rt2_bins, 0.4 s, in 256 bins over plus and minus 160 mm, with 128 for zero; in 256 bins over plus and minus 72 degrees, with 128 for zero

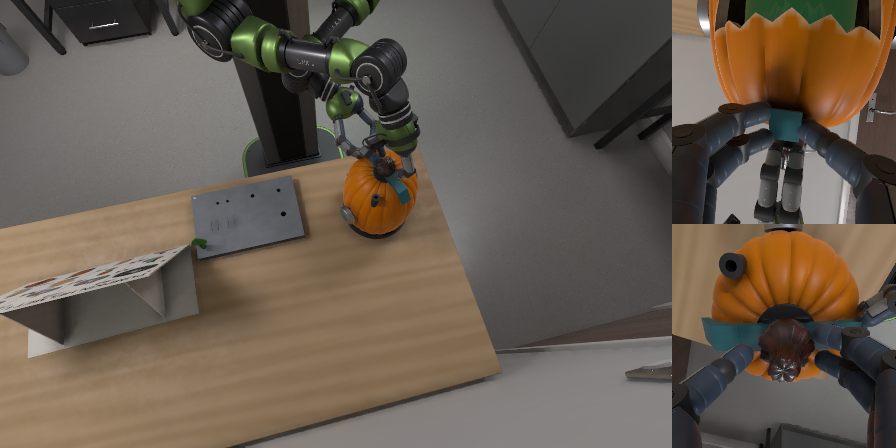R 481 191 256, 0 -1 -100, -90 -44 0, 46, tips 0 -32 145, 12 31 146, -12 31 147. L 406 160 217, 91 22 -34, -23 97 0, 18, tips 0 19 145, 12 -18 146, -12 -15 146. Base. Camera 851 -20 959, -35 9 -93, 23 97 1

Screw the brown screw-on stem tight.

0 128 127 128 128 128 86 183 128 133 128 128 124 128 128 123 128 128 128 128 128 128 128 249 128 128 128 128 128 128 128 128 128 128 128 128
